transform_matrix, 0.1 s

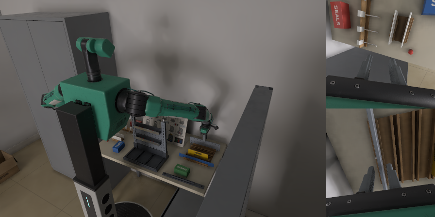R 680 -427 87, -1 0 -100, -100 0 1, 26. L 447 349 185, 35 -1 -94, -94 2 -35, 36. Base. Camera -706 -856 1149, 76 44 -48, 49 -87 -4
right matrix: 0.004 -1.000 -0.008 0.680 -1.000 -0.004 0.003 -0.427 -0.003 0.008 -1.000 0.087; gripper: 0.026
left matrix: -0.019 -0.936 0.351 0.447 -1.000 0.018 -0.006 0.349 0.000 -0.351 -0.936 0.185; gripper: 0.036
base: 0.000 0.000 0.000

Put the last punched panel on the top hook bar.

right matrix: 0.004 -1.000 -0.001 0.680 -1.000 -0.004 0.004 -0.427 -0.004 0.001 -1.000 0.070; gripper: 0.017
left matrix: -0.019 -0.936 0.352 0.447 -1.000 0.018 -0.007 0.349 0.000 -0.352 -0.936 0.185
